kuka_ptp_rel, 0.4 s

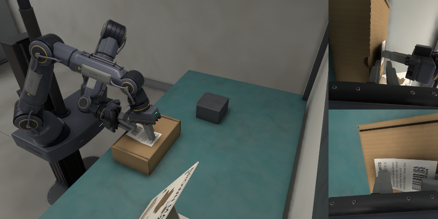R joints -44 43 -37 75 2 59 -76, 580 -68 88, 27 0 -96, -96 -1 -27, 0. L joints -32 49 23 116 53 -82 -135, 496 -67 94, 98 0 -20, 20 0 98, 12. Torso joints 455. Base. Camera 987 -640 724, -42 69 -59, 87 49 -4

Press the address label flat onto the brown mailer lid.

L: PTP_REL {A1 -0.83, A2 -0.20, A3 0.36, A4 1.06, A5 0.92, A6 -1.08, A7 0.59}
